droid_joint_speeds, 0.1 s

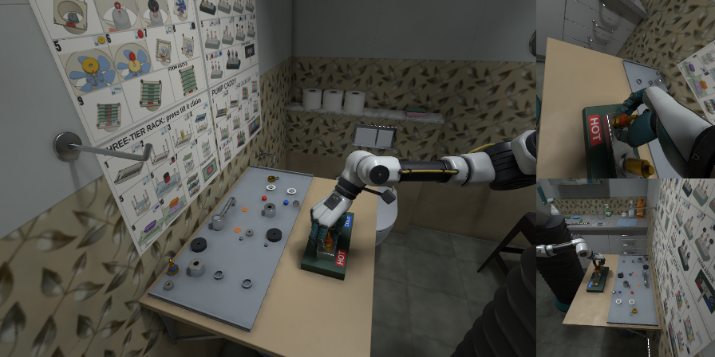R joints -7 35 103 53 -61 -33, 396 -340 86, 0 -1 -100, 81 58 0, 32, tips 15 23 125, 24 70 125, 7 71 125, -10 40 65, -22 39 59. Torso joints 448. Base. Camera 497 196 638, 9 -83 -55, -100 -8 -3

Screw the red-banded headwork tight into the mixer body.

[0.70, -0.08, -0.72, 0.74, -1.22, -2.06, 0.66, 0.000, 0.000, 0.000, 0.000, 0.000, 0.000, 0.000, 0.000, 0.000, 0.000, 0.000, 0.000, 0.000, 0.000, 0.000, 0.000, 0.000, 0.000, 0.00]
